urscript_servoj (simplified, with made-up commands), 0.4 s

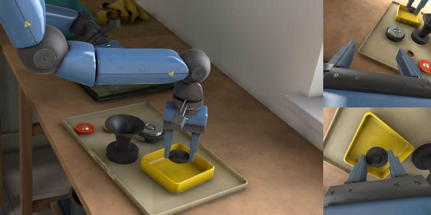R joints 10 16 73 0 -89 -70, 529 -293 65, 0 0 -100, -87 49 0, 48. L joints 3 6 70 66 -63 87, 539 56 93, 39 -80 -46, -90 -44 0, 94. Torso joints 815. Base. Camera -31 -1185 736, 43 77 -47, 90 -43 11
right: servoj([0.1708, 0.2873, 1.2716, 0.0014, -1.5590, -1.2259])
right: rq_move(126)
left: servoj([0.0501, 0.1028, 1.2211, 1.1580, -1.1060, 1.5211])
left: rq_move(0)
set_torso([0.815])
set_base([0.000, 0.000, 0.0000])

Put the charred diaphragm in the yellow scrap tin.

right: servoj([0.1658, 0.2968, 1.1767, 0.0012, -1.4744, -1.2229])
right: rq_move(133)
set_base([0.000, 0.000, -0.0001])
